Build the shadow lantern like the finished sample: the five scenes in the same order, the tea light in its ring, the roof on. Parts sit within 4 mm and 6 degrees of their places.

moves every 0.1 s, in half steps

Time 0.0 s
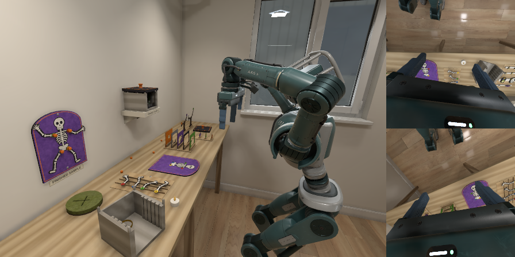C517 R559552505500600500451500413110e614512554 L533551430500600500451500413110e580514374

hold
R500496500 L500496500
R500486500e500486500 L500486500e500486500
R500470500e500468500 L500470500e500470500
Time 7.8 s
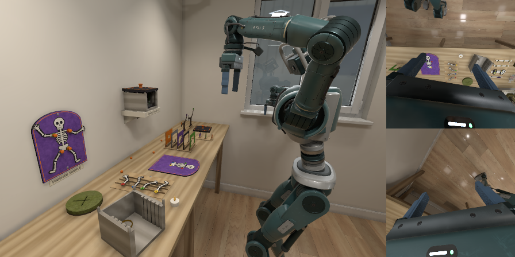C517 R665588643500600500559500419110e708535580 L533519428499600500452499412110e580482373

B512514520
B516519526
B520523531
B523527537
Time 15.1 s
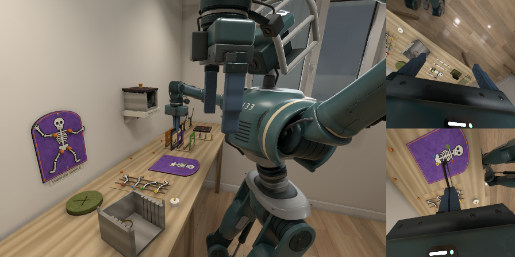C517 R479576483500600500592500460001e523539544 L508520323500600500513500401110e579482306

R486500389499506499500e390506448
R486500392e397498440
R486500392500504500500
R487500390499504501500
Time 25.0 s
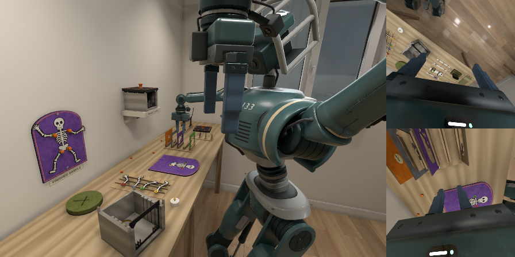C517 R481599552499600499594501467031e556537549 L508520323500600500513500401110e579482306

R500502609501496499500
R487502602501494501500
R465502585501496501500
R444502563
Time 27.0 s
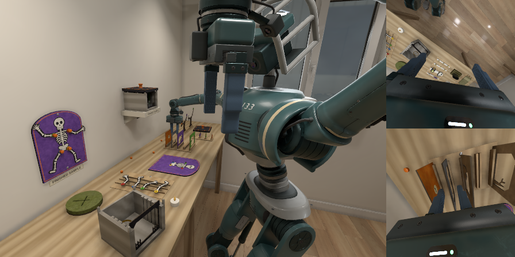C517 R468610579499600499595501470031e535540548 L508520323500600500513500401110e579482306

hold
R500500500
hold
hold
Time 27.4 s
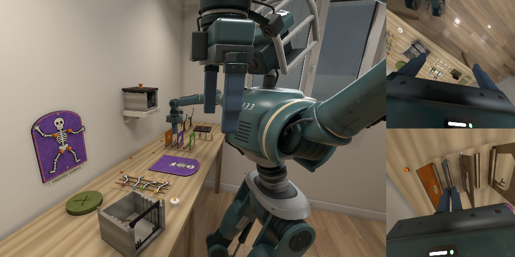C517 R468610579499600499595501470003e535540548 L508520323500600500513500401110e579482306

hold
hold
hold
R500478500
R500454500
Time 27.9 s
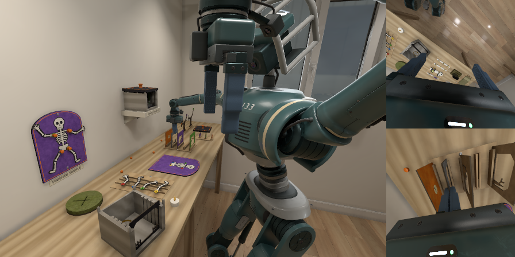C517 R468609579499600499595500470001e535540548 L508520323500600500513500401110e579482306

R499428499
R498410493
R499400480
R500402462
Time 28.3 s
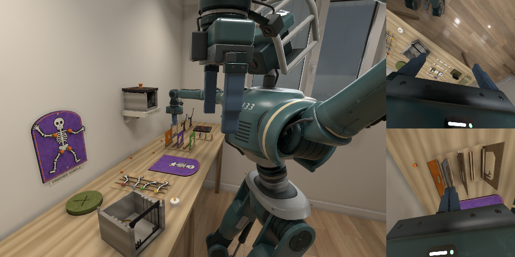C517 R468591577499600499595501470001e538538548 L508520323500600500513500401110e579482306

R499418436
R497436418500502500500
R496460401500504500500
R494480391499506499500
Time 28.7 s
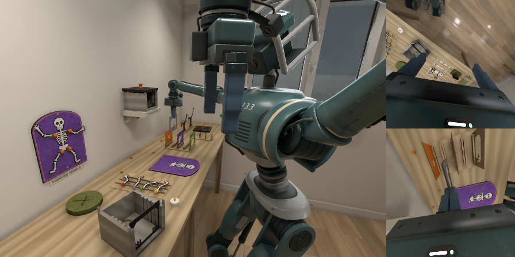C517 R467577561498600500595502469001e541537549 L508520323500600500513500401110e579482306

R496494387
R496500387499504499500
R496504387499504499500
R496504387497506500500
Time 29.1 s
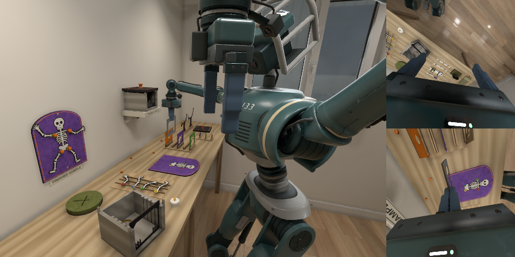C517 R467576537499600500594501466001e540537548 L508520323500600500513500401110e579482306

R496502387
R496500387500504500500
R496500387500504500500
R496502387499504499500e447496486 Le500500500
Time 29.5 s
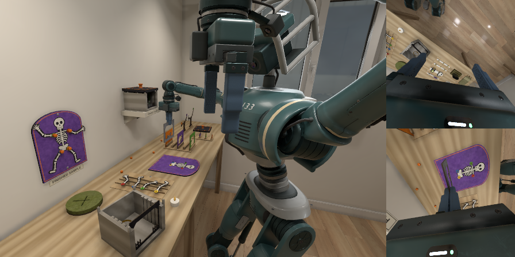C517 R466576514499600501593501463001e532538547 L508520323500600500513500401110e579482306

R496500390499504499500
R496498390500506500500
R497502388
R497502388497504500500
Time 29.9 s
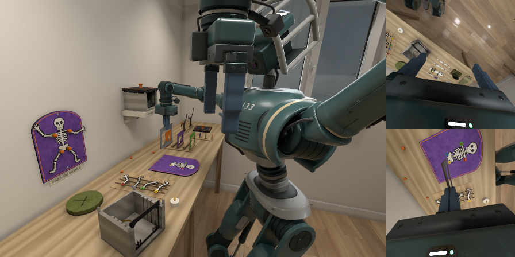C517 R465576490499600501591501460001e518536542 L508520323500600500513500401110e579482306

R494500388497504500500
R496500390499504499500
R496500390500506500500e420488439
R497500388
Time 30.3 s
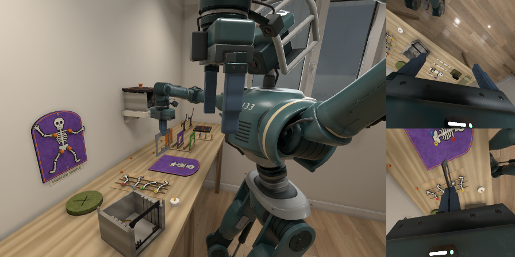C517 R464577467500600500590500457001e501535531 L508520323500600500513500401110e579482306

R497498388499504501500
R497500388497504500500
R496500390499506499500
R496500390
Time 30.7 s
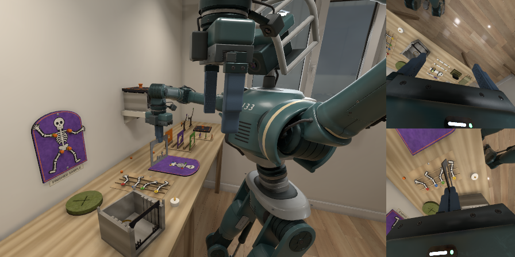C517 R464576443500600500589500453001e485534514 L508520323500600500513500401110e579482306

R496502390500504500500
R496502390499504501500e456488400
R496500390499504501500
R496498390499504501500
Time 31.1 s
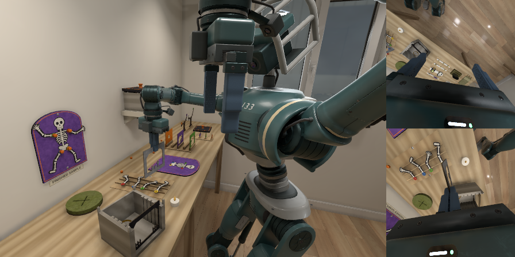C517 R463576420500600500587500451001e476532493 L508520323500600499513500401110e579482306

R497500388500504500500
R497500388500504500500
R496500390499504501500
R494500391499504501500e504490395
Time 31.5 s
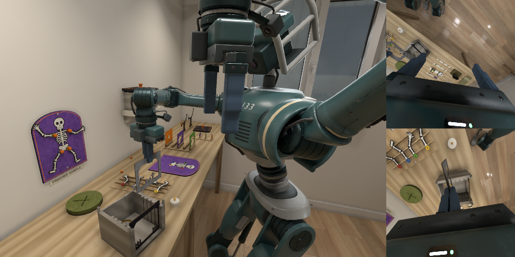C517 R462576397500600500586500448001e473532470 L508520323500600500513500401110e579482306

R495504397499504501500e512490399
R496508407499504501500
R497514429
R497514453
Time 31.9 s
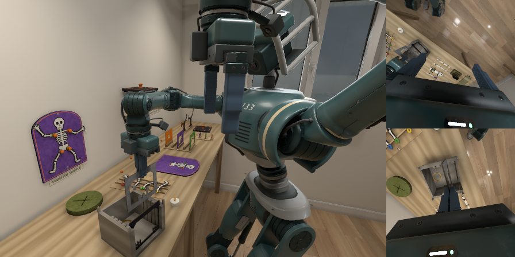C517 R461578377500600500584500446001e476531451 L508520323500600500513500401110e579482306

R496508477
R498502493
hold
hold
hold
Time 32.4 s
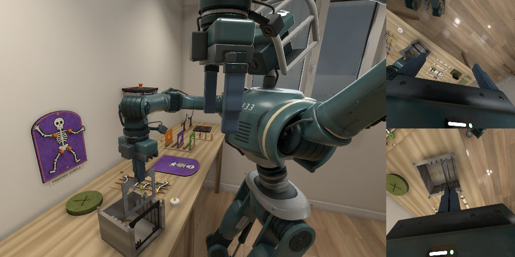C517 R461579374500600500584500446001e477532448 L508520323500600500513500401110e579482306

R500500500
R500504500
R500510500
R499512499
R497512500
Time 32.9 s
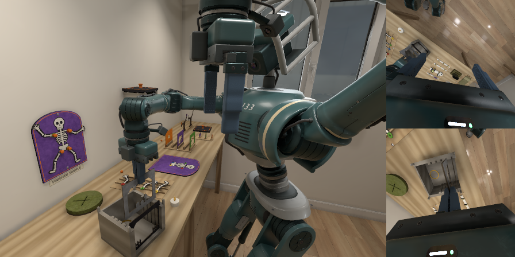C517 R461581374500600500584500446001e476533448 L508520323500600500513500401110e579482306

R500512500
R500512500
R500512500
R500512500
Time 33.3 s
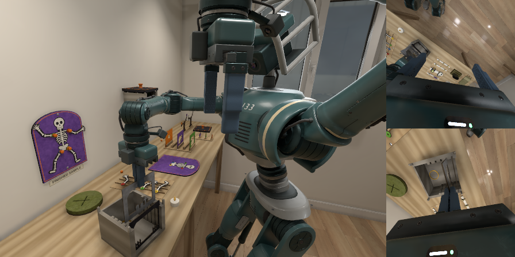C517 R461583374500600500584500446001e476534448 L508520323500600500513500401110e579482306

R500512500
R500512500
R500512500
R500512500
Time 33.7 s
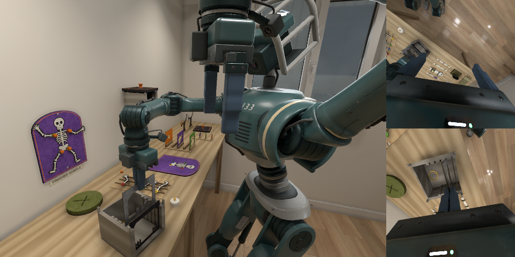C517 R461586374500600500584500446001e476535448 L508520323500600500513500401110e579482306

R500510500
hold
R500502500
hold
hold
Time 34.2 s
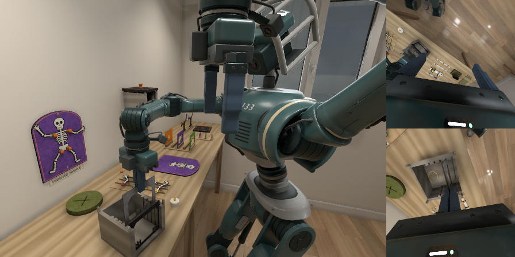C517 R461587374500600500584500446001e476536448 L508520323500600500513500401110e579482306

R500520500
R500544500
R500566500
R500572500e501532501
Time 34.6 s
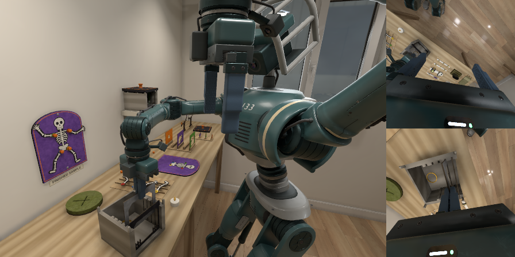C517 R461595374500600500584500446001e476541448 L508520323500600500513500401110e579482306

R500566500e501524499
R500554500e503526500
R500540500e503524500
R500526500e501510499
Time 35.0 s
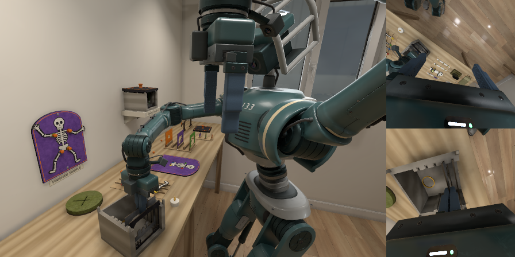C517 R461607374500600500584500446001e477546447 L508519323500600500513500401110e579482306

Re500502497
R500502500
hold
hold
R500502500500500500510
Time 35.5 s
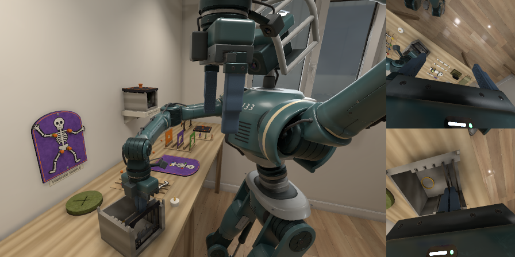C517 R461609374500600500584500446001e477546447 L508520323500600500513500401110e579482306

R500502500500500500508
hold
hold
hold
hold
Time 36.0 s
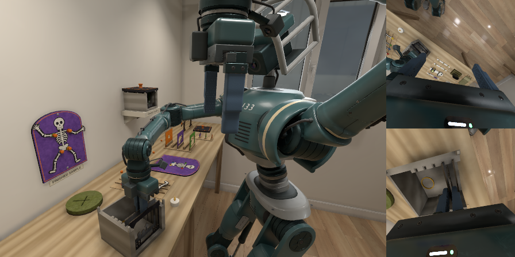C517 R461609374500600500584500446009e477547447 L508520323500600500513500401110e579482306

R500478500
R501454501
R502436507
R502434518500500500522
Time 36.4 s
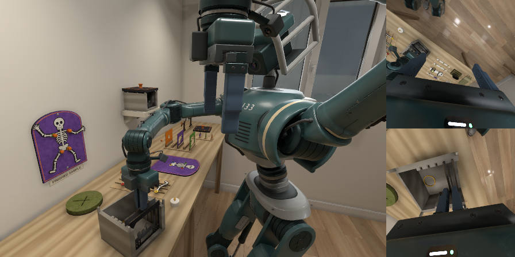C517 R461601375500600500584500446009e476543448 L508520323500600500513500401110e579482306

R507448539500498500500
R512470563
R518490587500496500500
R519500600e488494604
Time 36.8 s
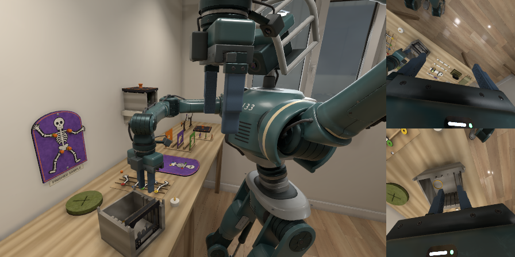C517 R463593387499600499585501448031e473540462 L508520323500600500513500401110e579483306

R521504607501496499500
R523504608501496499500
R524506609501496499500
R521504610501496499500
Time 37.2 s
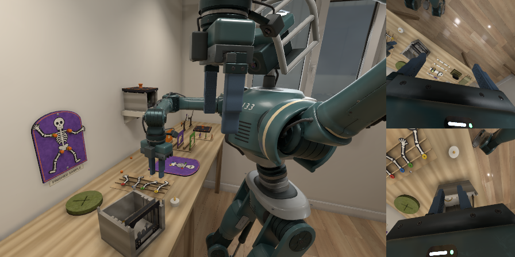C517 R468594409499600499587501450031e474539485 L508520323500600500513500401110e579482306

R521504610501494499500
R521504610
R523504608501496499500e545494604
R523504608501496499500
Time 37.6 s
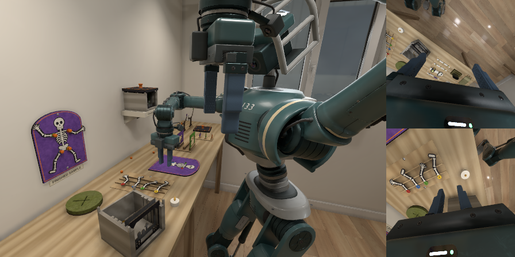C517 R473595432499600499588501453031e481540507 L508520323500600500513500401110e579482306

R523504608501496499500
R521504610500496500500
R521504610500494500500
R523504608
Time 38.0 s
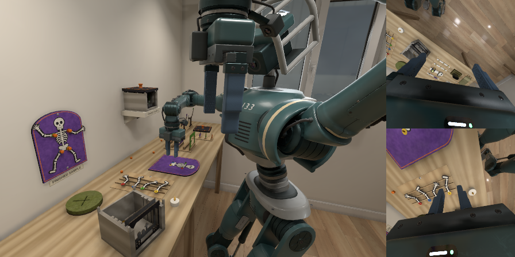C517 R477596455499600499590501456031e497540528 L508520323500600500513500401110e579482306

R523504608501496499500
R521502607501496499500
R521502607500496500500
R523504608500496500500
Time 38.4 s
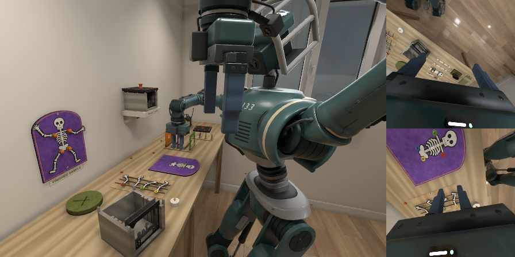C517 R482596478499600499591500459031e520540543 L508520323500600500513500401110e579482306

R521504610503496500500
R521504610503496500500
R521502610500496500500
R523502608500496500500e602498507
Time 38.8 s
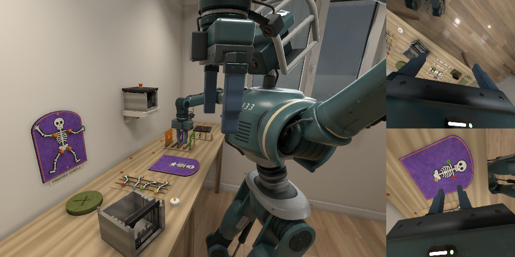C517 R487597501499600499592500461031e545538549 L508520323500600500513500401110e579482306

R523504608500494500500e591502502
R523504608e579502494
R521504610501496499500
R523504608503496500500
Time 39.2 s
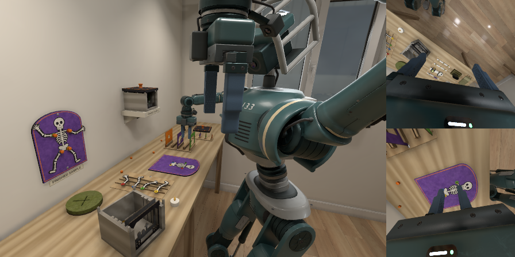C517 R491598524500600499593500464031e563538548 L508520323500600500513500401110e579482306

R521502607501494501500
R523502608e538502491
R521504610501496499500e528504493
R521504607501494499500e518502495
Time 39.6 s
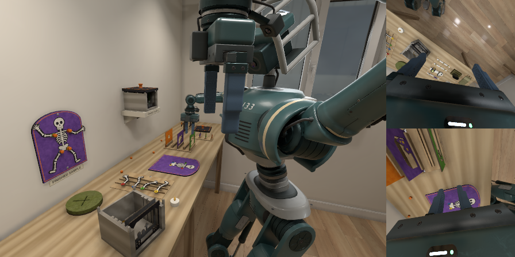C517 R496598547499600499594500467031e571538546 L508520323500600500513500401110e579482306

R519504600e510502498
R518502590501496501500
R514502570
R510502551
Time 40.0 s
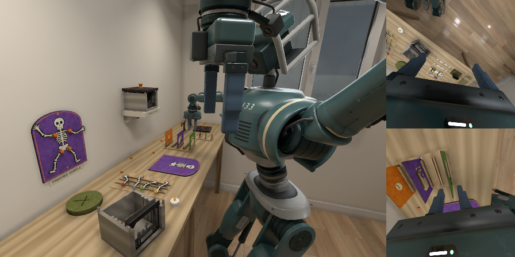C517 R500599565499600499595500470031e572538546 L508520323500600500513500401110e579482306

R504500525
hold
R500500500
hold
R500502500
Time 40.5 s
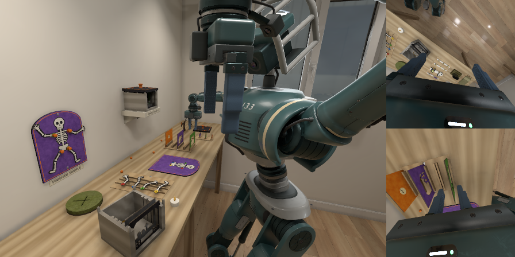C517 R500599569499600499595501470031e572538546 L508520323500600500513500401110e579482306

R500514500
R500528500500498500500
R501540499
R501542499
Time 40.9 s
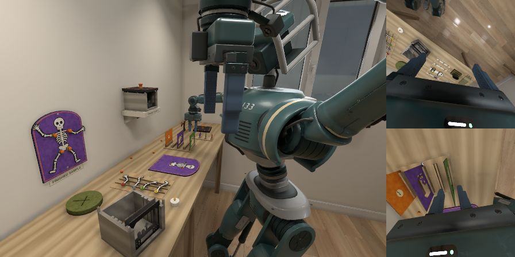C517 R500604569499600499596501471031e572538546 L508520323500600500513500401110e579482306

R500538500
R499530501
R500516500
hold
